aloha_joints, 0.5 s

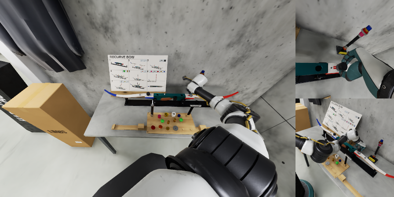R joints -6 65 75 32 -58 66, 356 -724 163, 0 -1 -100, 41 -91 1, 24, tips 16 27 124, 23 67 125, 6 66 125, -10 43 55, -22 42 50. Torso joints 442. Base. Head -34 47. Camera 56 -53 756, 56 -38 -73, -57 -82 0
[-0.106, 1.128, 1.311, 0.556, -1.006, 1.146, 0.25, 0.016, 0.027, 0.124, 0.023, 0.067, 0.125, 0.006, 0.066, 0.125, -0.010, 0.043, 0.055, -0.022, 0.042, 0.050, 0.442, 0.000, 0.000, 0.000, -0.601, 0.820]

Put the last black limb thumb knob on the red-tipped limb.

[-0.056, 1.084, 1.248, 0.529, -0.972, 1.084, 0.10, 0.017, 0.041, 0.120, 0.022, 0.060, 0.123, 0.006, 0.059, 0.122, -0.010, 0.043, 0.055, -0.021, 0.041, 0.051, 0.442, 0.000, 0.000, 0.000, -0.601, 0.820]
